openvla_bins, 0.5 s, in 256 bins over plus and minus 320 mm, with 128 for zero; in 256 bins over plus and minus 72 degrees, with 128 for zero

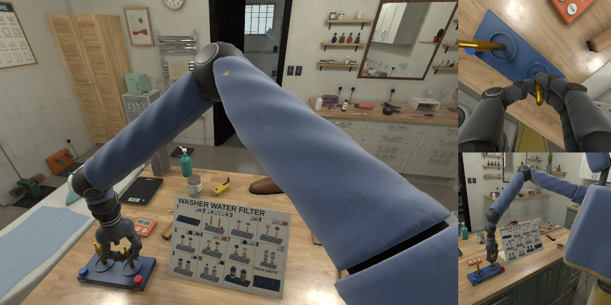R -368 367 741, -1 86 51, 88 -23 41, 0, tips 0 -11 176, 15 11 178, -15 13 178. Base. Camera 801, 0 -86 -51

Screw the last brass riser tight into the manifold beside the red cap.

128 127 130 127 213 179 0 128 128 128 128 128 128 128 128 128 128 128 128
